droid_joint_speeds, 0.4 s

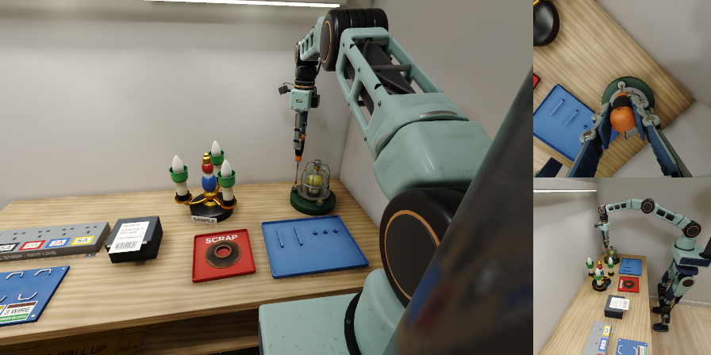R joints 3 62 -3 41 3 77 -64, 712 -50 240, 0 0 -100, 85 -52 0, 31. Torso joints 454. Base. Camera -87 187 580, 85 -13 -51, -14 -99 2

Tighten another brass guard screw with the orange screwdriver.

[0.08, -0.02, 0.23, 0.04, -0.21, -0.02, -2.11, 1.00, 0.002, 0.000, 0.000, 0.000]
